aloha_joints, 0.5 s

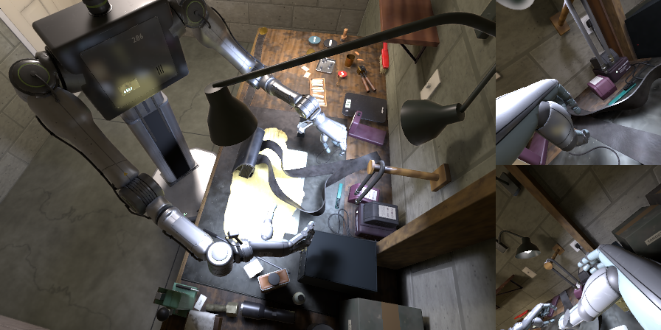R joints 53 3 45 84 -60 5, 806 76 1113, -30 93 -21, 95 31 0, 108, tips 18 -7 148, 25 118 149, 5 119 150, -15 120 144, -33 118 125. L joints 11 31 94 10 -52 28, 689 496 902, 30 6 -95, -91 -28 -30, 22, tips 18 -28 148, 18 -83 149, 8 -52 88, -11 -48 78, -25 -46 71. Torso joints 862. Camera 937 -168 1886, -40 30 -87, 66 75 -5
[0.195, 0.536, 1.633, 0.178, -0.914, 0.485, 0.19, 0.018, -0.028, 0.148, 0.018, -0.083, 0.149, 0.008, -0.052, 0.088, -0.011, -0.048, 0.078, -0.025, -0.046, 0.071, 0.925, 0.054, 0.788, 1.469, -1.042, 0.079, 0.95, 0.018, -0.007, 0.148, 0.025, 0.118, 0.149, 0.005, 0.119, 0.150, -0.015, 0.120, 0.144, -0.033, 0.118, 0.125, 0.862]

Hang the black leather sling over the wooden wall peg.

[0.261, 0.543, 1.361, 0.417, -0.575, 0.136, 0.20, 0.018, -0.028, 0.148, 0.018, -0.084, 0.150, 0.008, -0.052, 0.088, -0.012, -0.047, 0.078, -0.025, -0.046, 0.071, 0.924, 0.054, 0.791, 1.469, -1.043, 0.081, 0.95, 0.018, -0.008, 0.148, 0.024, 0.118, 0.149, 0.005, 0.119, 0.150, -0.015, 0.120, 0.144, -0.033, 0.119, 0.125, 0.862]
